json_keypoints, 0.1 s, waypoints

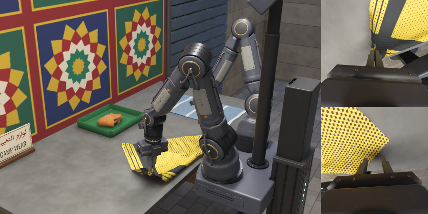R 293 -177 842, 0 0 -100, 0 -100 0, 40. L 305 274 883, 7 0 -100, -50 -87 -3, 3. Base. Camera -469 1388 1714, 51 -77 -39, -83 -55 1
{"right": {"points": [292.9, -177.5, 961.5, 292.8, -146.9, 841.6, 292.9, -207.2, 841.4]}, "left": {"points": [296.4, 274.2, 1003.1, 298.9, 264.3, 883.0, 310.2, 284.1, 883.8]}, "base": [0.0, 0.0, 0.000]}

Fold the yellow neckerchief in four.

{"right": {"points": [311.6, -164.6, 989.1, 311.7, -133.0, 869.2, 311.9, -195.5, 869.0]}, "left": {"points": [296.9, 273.8, 1003.3, 298.8, 263.2, 883.1, 311.0, 284.4, 883.9]}, "base": [0.6, -0.1, 0.001]}
